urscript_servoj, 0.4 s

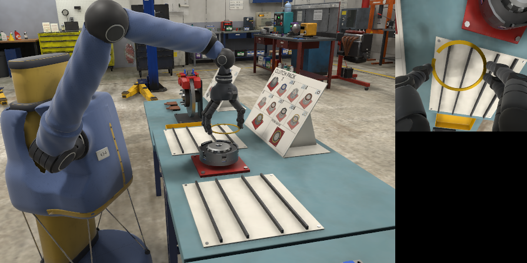R joints 146 10 -117 101 -66 52 -42, 644 70 921, -2 -2 -100, -77 -64 2, 116, tips 0 -75 176, 15 65 178, -15 63 178. Torso joints 274. Base. Camera 960 -1171 1340, -31 90 -32, 95 32 -3
servoj([2.5474, 0.1740, -2.0423, 1.7557, -1.1520, 0.9041, -0.7384])
rq_move(61)
set_thumb([0.000, -0.075, 0.176])
set_index([0.015, 0.065, 0.178])
set_middle([-0.015, 0.063, 0.178])
set_torso([0.274])
set_base([0.000, 0.000, 0.0000])

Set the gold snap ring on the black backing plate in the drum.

servoj([2.5429, 0.2115, -2.0256, 1.7430, -1.2280, 0.9116, -0.5191])
rq_move(85)
set_thumb([0.000, -0.062, 0.178])
set_index([0.015, 0.056, 0.179])
set_middle([-0.015, 0.054, 0.179])
set_base([0.000, 0.000, -0.0001])
